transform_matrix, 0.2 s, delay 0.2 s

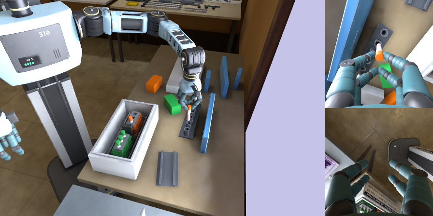R 362 -200 190, 0 0 -100, -100 6 0, 41, tips 19 -29 131, 19 29 131, -19 29 131, -19 -29 131. L 491 423 133, 1 0 -100, -42 -91 0, 10, tips 18 14 131, 19 -12 131, -19 -6 128, -19 5 128. Base. Camera 984 -86 735, -60 45 -66, 60 80 0
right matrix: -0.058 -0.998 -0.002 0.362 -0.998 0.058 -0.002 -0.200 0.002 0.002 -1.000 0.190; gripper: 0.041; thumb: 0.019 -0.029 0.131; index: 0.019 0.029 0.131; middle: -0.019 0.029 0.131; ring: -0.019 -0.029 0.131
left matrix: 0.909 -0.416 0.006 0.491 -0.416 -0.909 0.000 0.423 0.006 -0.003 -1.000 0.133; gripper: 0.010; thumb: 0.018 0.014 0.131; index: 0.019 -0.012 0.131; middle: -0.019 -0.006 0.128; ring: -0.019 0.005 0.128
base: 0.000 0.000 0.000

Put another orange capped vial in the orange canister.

right matrix: -0.058 -0.998 -0.001 0.362 -0.998 0.058 -0.002 -0.200 0.002 0.001 -1.000 0.190
left matrix: 0.913 -0.408 0.000 0.451 -0.408 -0.913 -0.007 0.363 0.003 0.006 -1.000 0.207; gripper: 0.000; thumb: 0.018 0.004 0.127; index: 0.019 0.004 0.124; middle: -0.019 0.001 0.124; ring: -0.019 -0.004 0.125
